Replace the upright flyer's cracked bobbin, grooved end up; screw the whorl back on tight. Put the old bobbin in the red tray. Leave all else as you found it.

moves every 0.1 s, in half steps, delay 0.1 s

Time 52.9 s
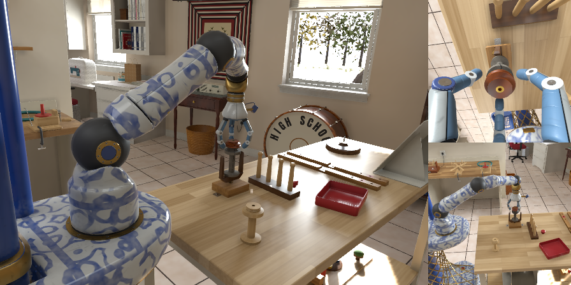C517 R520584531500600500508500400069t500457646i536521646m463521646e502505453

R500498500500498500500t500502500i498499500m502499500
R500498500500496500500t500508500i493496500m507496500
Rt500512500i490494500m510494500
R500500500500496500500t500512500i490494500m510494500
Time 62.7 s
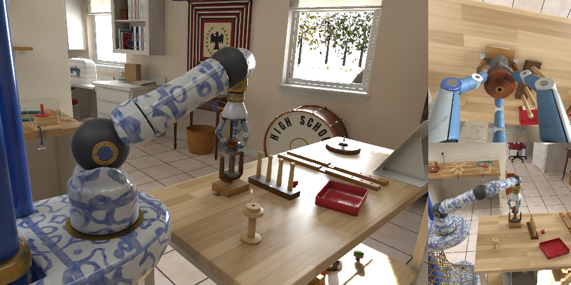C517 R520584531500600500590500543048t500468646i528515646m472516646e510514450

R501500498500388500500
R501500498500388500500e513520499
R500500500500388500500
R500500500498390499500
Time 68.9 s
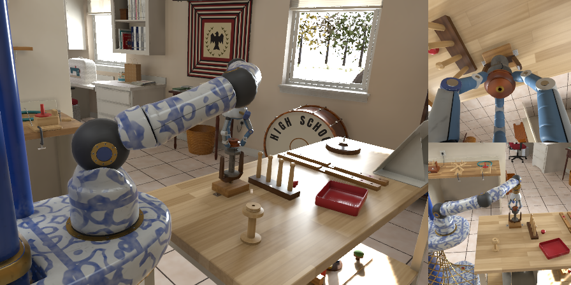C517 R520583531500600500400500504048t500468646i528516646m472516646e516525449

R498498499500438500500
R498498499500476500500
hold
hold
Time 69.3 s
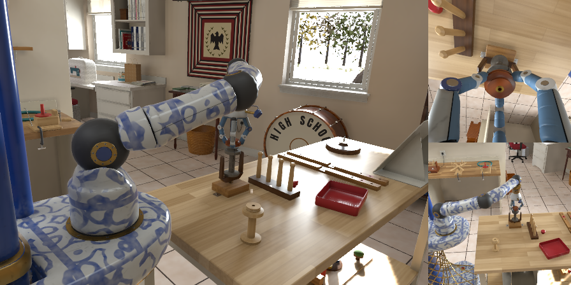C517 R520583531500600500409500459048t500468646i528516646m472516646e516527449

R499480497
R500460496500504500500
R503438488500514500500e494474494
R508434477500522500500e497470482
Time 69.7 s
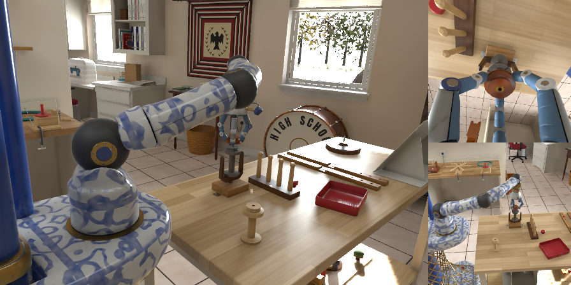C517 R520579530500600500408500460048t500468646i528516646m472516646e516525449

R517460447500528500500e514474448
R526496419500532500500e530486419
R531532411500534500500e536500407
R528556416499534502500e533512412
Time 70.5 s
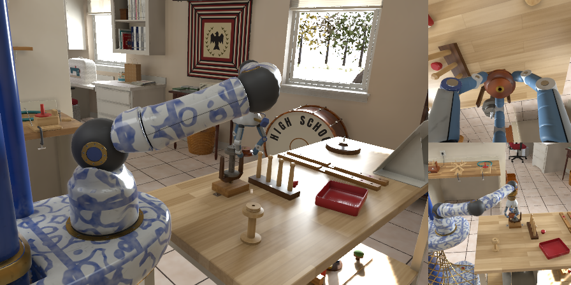C517 R529585504500600501400500503048t500468646i528516646m472516646e524523422

R518594450499534502500
R516596453500532500500e512536463
R512598463500532500500e511542471
R508596472500532500500e510542485
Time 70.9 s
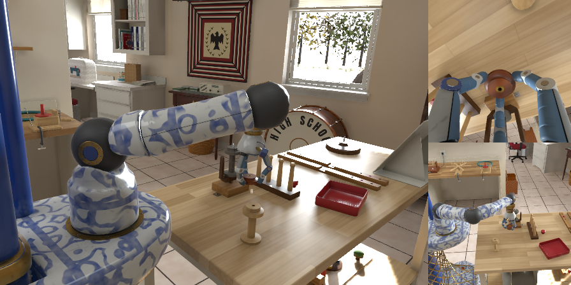C517 R532605493500600500404500527048t500468646i528516646m472516646e528530412

R505586484498526499500e508538495
R503570492498516499500e506534502
R501552498500508500500
R500534500
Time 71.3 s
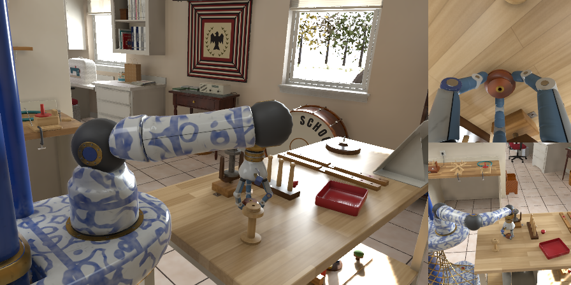C517 R534623489500600500410500544048t500468646i528516646m472516646e529538411

R500516500501500498500
hold
R500508500i468482482m531482483
hold
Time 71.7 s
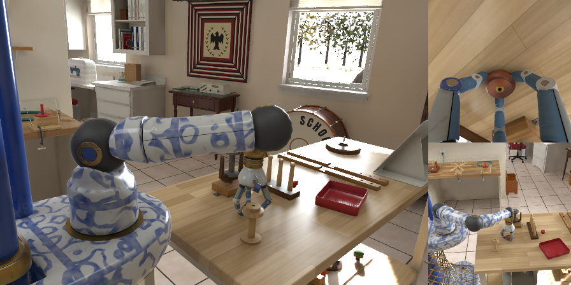C517 R533626489500600500411500546048t500468646i529516646m472516646e530540411

Rt500520493i475486489m524486489
R500502500t500507498i491495497m509495497
R500498500t500499500i500500501m500500501
R500498500t500499500i501500500m499500500
Rt500499500i501501500m499501500
Rt500499500i501501500m498501500
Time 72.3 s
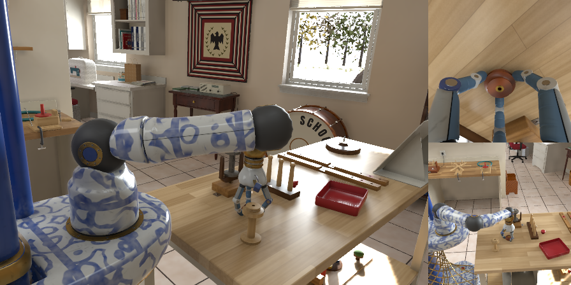C517 R534626489500600500411500546052t500466646i530517646m471517647e530540411

Rt500495500i504503500m495503500
Rt500488500i510506500m489507500
Rt500490500i510506500
Ri507504500m494504500
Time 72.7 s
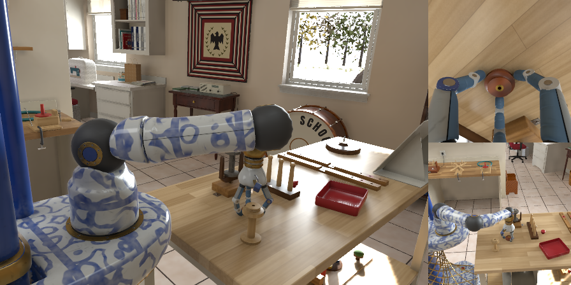C517 R533626489500600500411500545062t500461647i534519646m466519646e530540411

Ri502502500m498501500
R500486500501502498500t500497500i503502500m497501500
R499458502504506498500t500497500i502501500
R496428507510510495500e493464477
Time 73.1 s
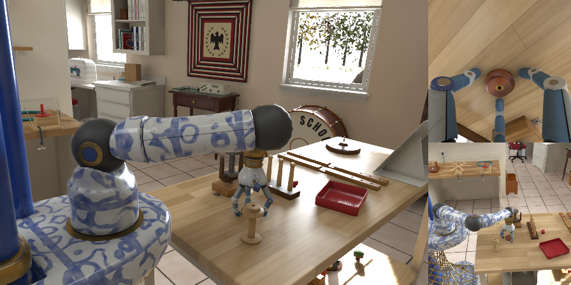C517 R534625489500600500411500546076t500454647i540523646m460523646e529539411

R493410519517516492500e491456470
R489404529521522490500e488450478
R484404540523524491500e486450489
R480408546521524492500e485452498
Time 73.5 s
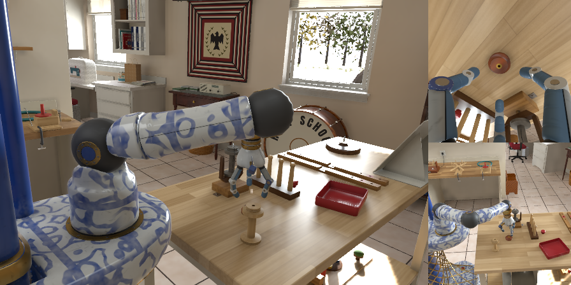C517 R532608493507599511417500555081t500452647i542524646m458524646e527530406

R480410554523524493500e485456509
R478414557522524495500e485458516
R477418561521524497500e486462526
R476422568517524499500e486466541
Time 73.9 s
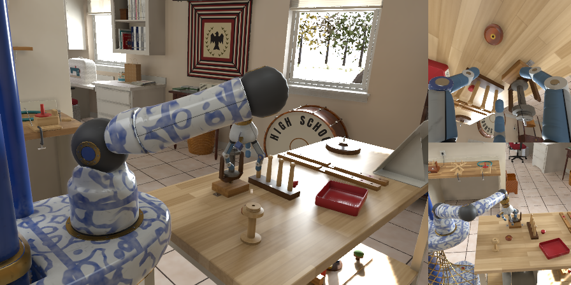C517 R528589504515596524428494569081t500452647i542524646m458524646e524520408

R473426573512522503500e482468558
R472440577507522507500e481476571
R472462582505522508500e482488584
R474492574503520507500e487500577
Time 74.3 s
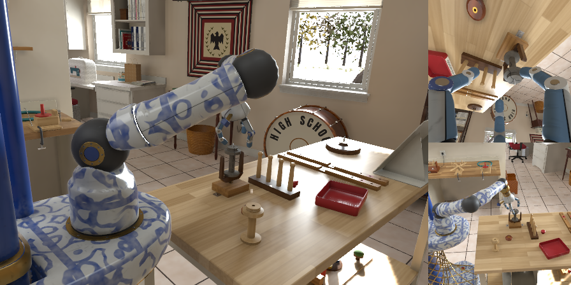C517 R523575519518594530440486579081t500452647i542524646m458524646e521514419

R484526544502516504500e496512547
R494538517502510504500
R499524502502504501500
R500508500
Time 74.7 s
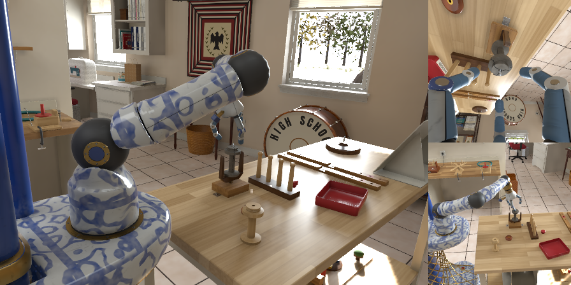C517 R519577529518594529451483586081t500452647i542524646m458524646e519515430

hold
R500500500
hold
hold
hold
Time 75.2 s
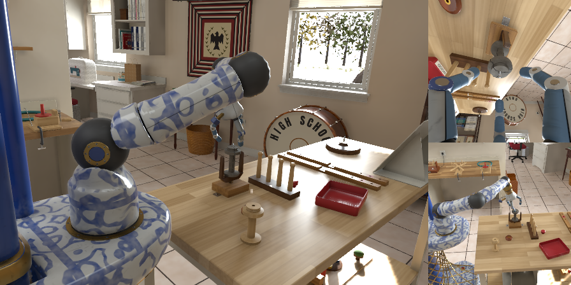C517 R519578529518594529451483586081t500452647i542524646m458524646e519515431

R497524501t500502500i497499500m503499500
R496548502t500506500i493496500m507496500
R496558502t500502500i497499500m503499500
R498550499i501500500m499500500e510524504
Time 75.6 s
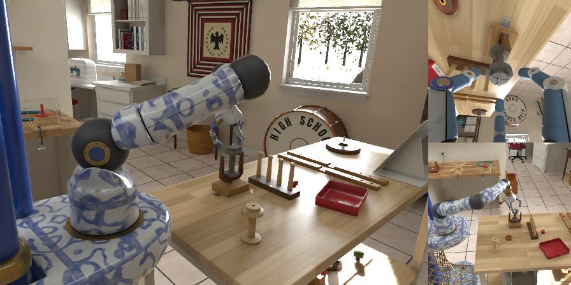C517 R519585530518594529451483586073t500455647i538522646m462522646e520517431

R499530497t500498500
Rm498501500
R500500500
hold
Rt500503500i497499500m503499500
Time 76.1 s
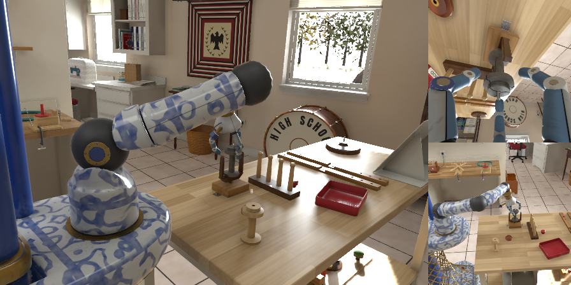C517 R518590529518594529451483586077t500454647i540523646m460523646e521520432

Rt500508500i492496500m507496500
Rt500512500i489494500m510494500
Rt500512500i490494500m510494500
Rt500512500i490494500m510494500
Rt500511500i490494500m510494500
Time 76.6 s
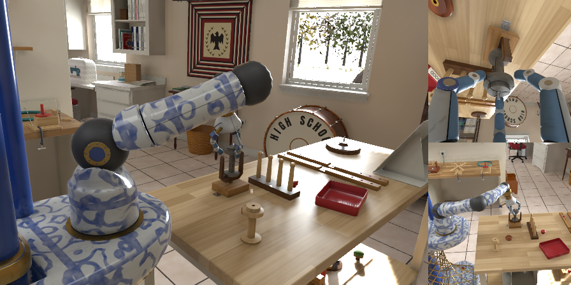C517 R518590529518594529451483586056t500465647i531518646m468518646e521520432

Rt500502499i499500499m501499499
Rt500506497i493496497m506496497
Rt500511495i487492494m513493494
Rt500513495i485491494m515492494
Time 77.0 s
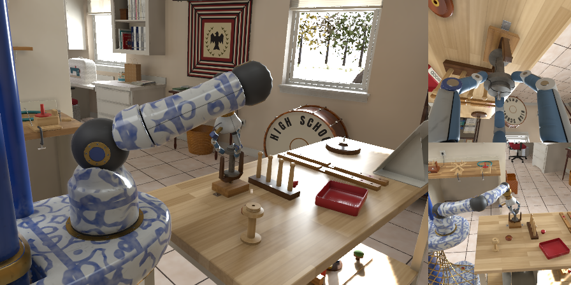C517 R519590529518594529451483586048t500468647i527516646m472516646e521520432

hold
hold
R500472500i487492495
R500444500m513492495
R500416500e487468494
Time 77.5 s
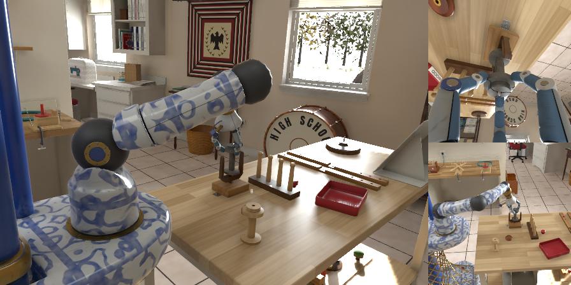C517 R519586529518594529451483586047t500468646i527515646m473516646e521519431

R500404500e484466495
R500394500e481462497
R504396498e479462499
R527418491500504500500e487474494
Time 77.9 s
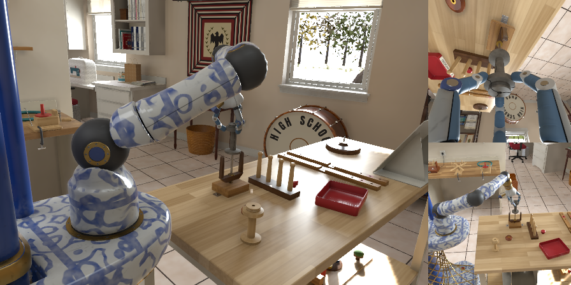C517 R519566529518594529451483586046t500469646i527516646m473516646e518512430

R557444484500510500500e495488490
R586472477500514500500e504502486
R598494472501514498500e510510485
R604506471501514498500e514516485
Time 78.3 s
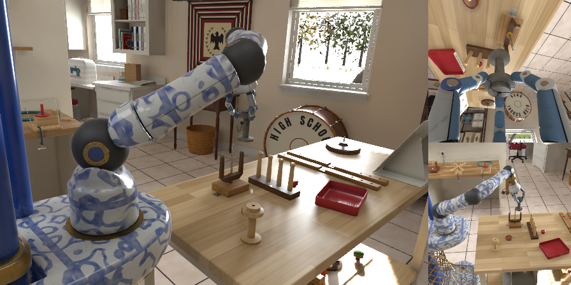C517 R532556526519594527457483589046t500469646i527516646m473516646e516509428

R604512471501514498500e514518490
R604516471499514497500e513520494
R601518472499514497500e511522498
R598522472502514497500e514526500
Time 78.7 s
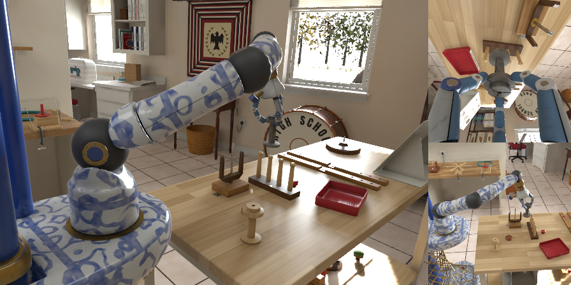C517 R554559520523594526466483592046t500469646i527516646m473516646e519513426

R600526474502516497500
R598530472502516497500
R595532473500514496500i487491495m513491495
R595538473500514496500
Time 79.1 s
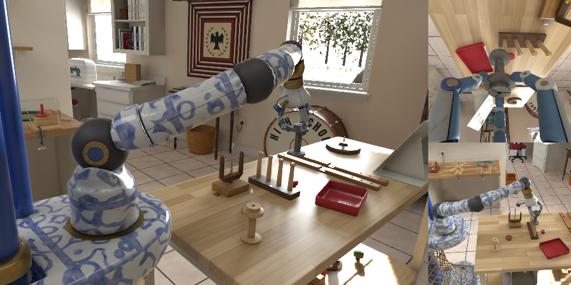C517 R574565515526593524476482595046t500469646i527516646m473516646e522518427

R594542475502514497500
R589552476501514498500e507550530
R583560477502514497500e508552536
R573570482502516497500e504554535
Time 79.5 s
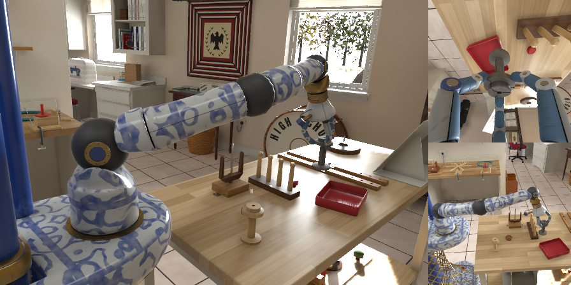C517 R592572510529593523484482597046t500469646i527516646m473516646e523526433

R559576485502514497500e503554533
R539574491500512496500
R519562496500508496500
R504536500
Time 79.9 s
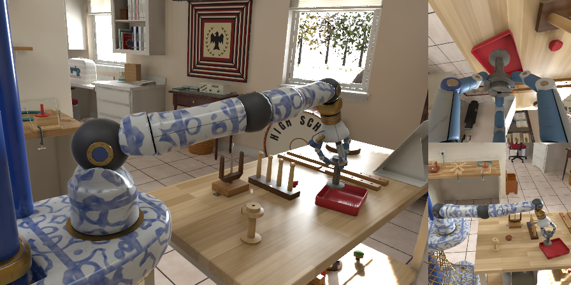C517 R605589507533592520494481598046t500469646i527516646m473516646e524537439

hold
hold
hold
R498518506
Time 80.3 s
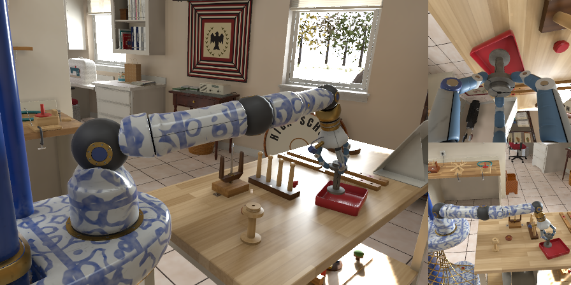C517 R605592507534592520494480598046t500469646i527516646m473516646e525539438

R497538512
R498552511501498498500i487490494
R500550504
R500544500
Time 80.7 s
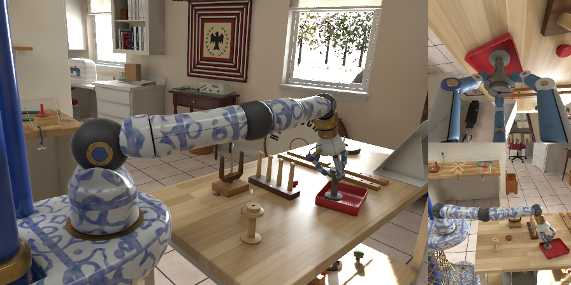C517 R605600509534592521493480598046t500468646i527515646m473516646e525542439

R500532500
R500518500
hold
hold
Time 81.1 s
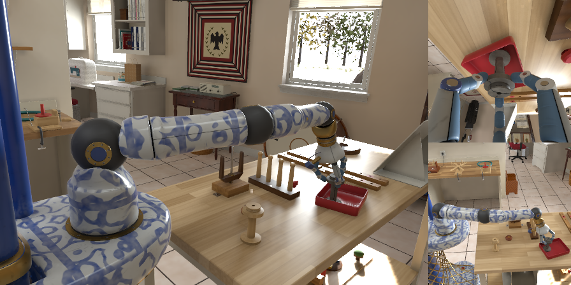C517 R605605509535591522493480598046t500469646i526516645m472516646e525545438

hold
R499506502t500508498i492492497m511492496
R499504502t500503499i497497499m504497499
Rt500499500i501500500m499500500
R498502499t500499500i501501500m499501500
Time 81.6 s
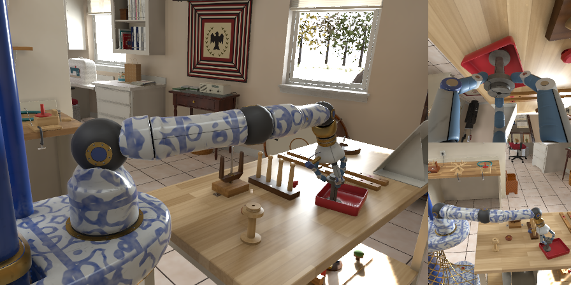C517 R605605509535591521493480598047t500468646i526516645m472516646e525545438

R500500500t500498500i502501500m499501500
R500496500t500498500i502501500m499501500
Rt500494500i505503500m496503500
Rt500489500i511506501m490506500
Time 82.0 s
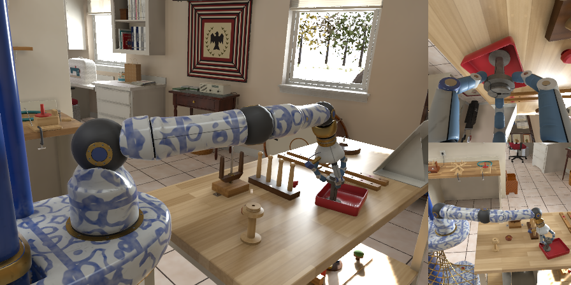C517 R605605509534592521493480598052t500466646i528517645m470517646e525545438

Rt500486500i513507501m488507500
hold
Ri506503500
hold
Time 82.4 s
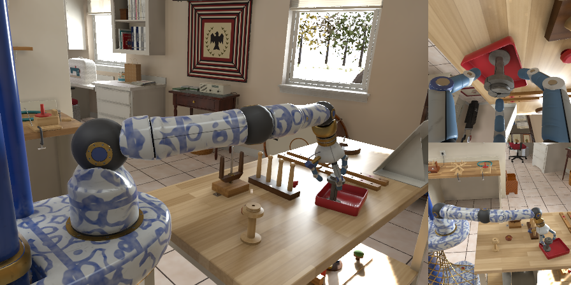C517 R605605509534592521493480598078t500453646i540523646m459524646e525545438

R498480499
R498450499
R481436485e509462463
R452446464499502502500e516450411
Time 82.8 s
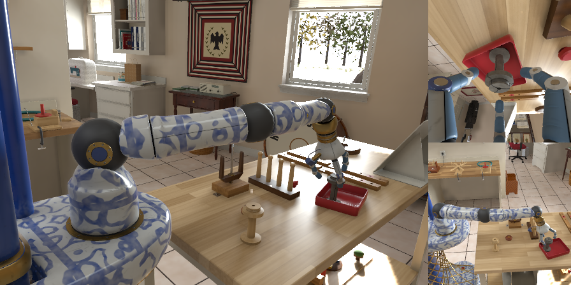C517 R605600509534592521493480598082t500451646i542525646m457525646e525542438

R428462442499504502500e515440379
R416474435501504503500e505442380
R412482434500504504500e494450390
R410486433e487454402
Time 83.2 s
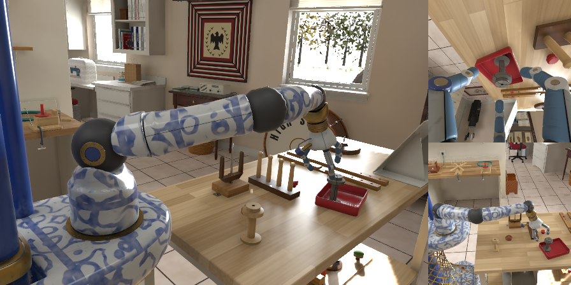C517 R592592499535592520495480598082t500451646i542525646m457525646e527531416

R410490433498502506500e480456412
R410490433498502506500e474458417
R412492434500504504500e471462422
R410494433500504504500e467466425
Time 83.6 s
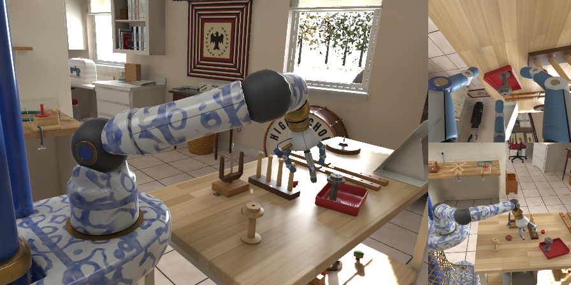C517 R573589485533592519498481598082t500451646i542525646m457525646e523521397

R410494433e462466429
R412496434497502505500e459466434
R410498433497504505500e457470437
R410500433e453474437
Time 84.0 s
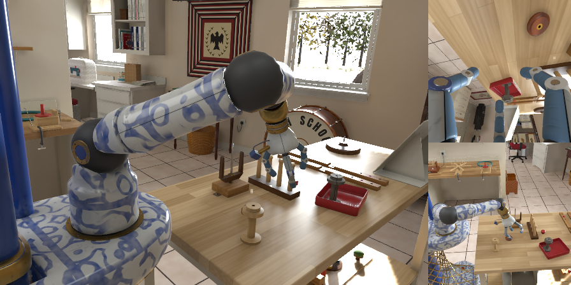C517 R555588470533593517500481598082t500451646i542525646m457525646e516513382

R413504432500504504500e450478437
R412508434500504504500e449482439
R424516444e457488449
R443524459498502503500e474498467
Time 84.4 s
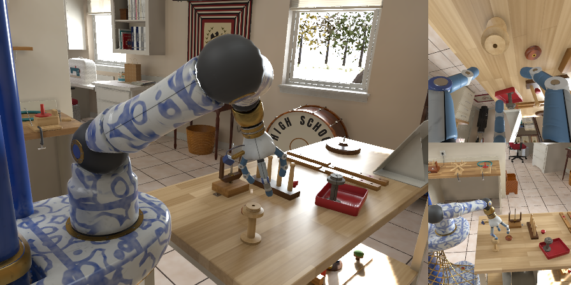C517 R537589456532594516504482598082t500451646i542525646m457525646e505508368

R466524476
R486514489
hold
hold
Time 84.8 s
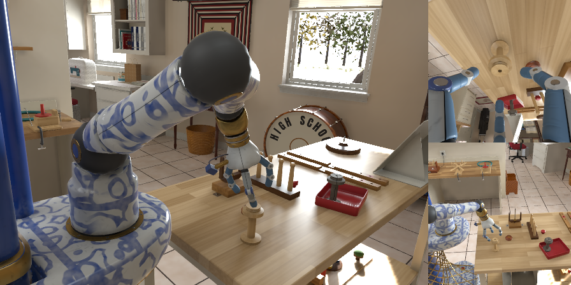C517 R528593450531594515505483598082t500451646i542525646m457525646e501508364

hold
hold
hold
hold
R500528504t500502500i498499500m502499500
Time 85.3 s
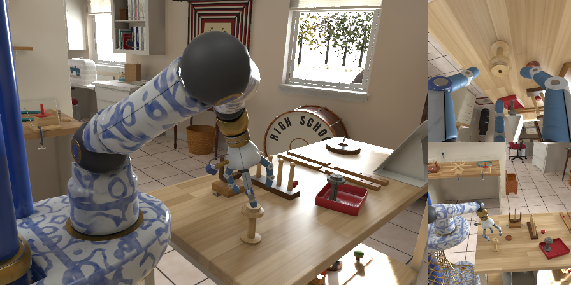C517 R528593450530594515505483598082t500451646i542525646m457525646e501508364

R498554506500498500500t500506500i492495500m508496500
R500564504t500502500i498499500m502499500
R497554501t500507500i492495499m508495499e527530510
R498532499t500499500i503501500m498501500
